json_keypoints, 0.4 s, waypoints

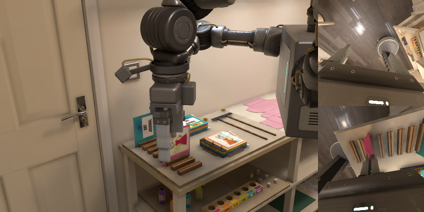R 531 -143 937, 0 0 -100, 77 -64 0, 4. L 383 501 1247, 0 0 -100, 0 -100 0, 110. Base. Camera 258 1029 1521, 25 -90 -35, -97 -25 -4
{"right": {"points": [531.1, -143.2, 1057.2, 522.1, -135.8, 937.2, 540.5, -151.0, 937.3]}, "left": {"points": [383.5, 501.4, 1367.1, 383.5, 436.4, 1247.1, 383.5, 566.4, 1247.1]}, "base": [0.0, 0.0, 0.000]}

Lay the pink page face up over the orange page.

{"right": {"points": [525.1, -150.8, 1127.8, 517.8, -144.7, 1007.8, 533.2, -157.5, 1007.9]}, "left": {"points": [383.7, 501.3, 1367.1, 383.6, 436.3, 1247.0, 383.7, 566.3, 1247.1]}, "base": [-0.3, 0.0, 0.000]}
